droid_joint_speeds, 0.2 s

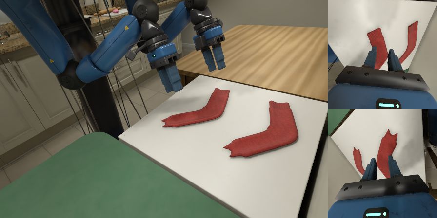R joints -40 7 120 -20 -110 -47, 442 -8 914, 40 -9 -91, -89 20 -41, 34. L joints -2 1 127 4 -104 -98, 485 183 914, 40 -9 -91, 89 -20 41, 34. Torso joints 652. Base. Camera 783 -399 1199, -58 58 -57, 76 64 -12

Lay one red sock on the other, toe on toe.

[0.14, 0.04, -0.20, 0.28, -0.04, 0.01, 0.64, -0.05, 0.13, -0.32, -0.07, -0.16, 0.02, 0.64, 0.000, 0.000, 0.000, 0.00]
